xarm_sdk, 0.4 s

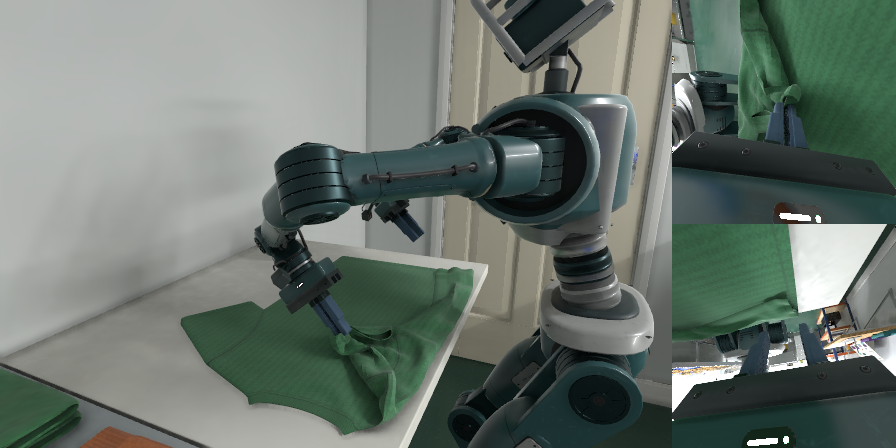R 333 -209 905, -72 0 -69, 0 -100 0, 42. L 328 257 846, -65 0 -76, 76 1 -65, 4. Base. Camera 5 914 1226, 44 -87 -24, -89 -45 -1
right.set_servo_cartesian([332.6, -208.5, 905.5, -179.7, 46.2, 0.1])
right.set_gripper_position(323)
left.set_servo_cartesian([328.4, 257.4, 846.2, -139.6, -0.5, 90.3])
left.set_gripper_position(32)
base.move(0.0, 0.0, 0.0)

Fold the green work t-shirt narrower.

left.set_servo_cartesian([337.5, 264.4, 843.4, -142.4, -0.9, 90.4])
left.set_gripper_position(46)
base.move(0.2, 0.0, 0.0)
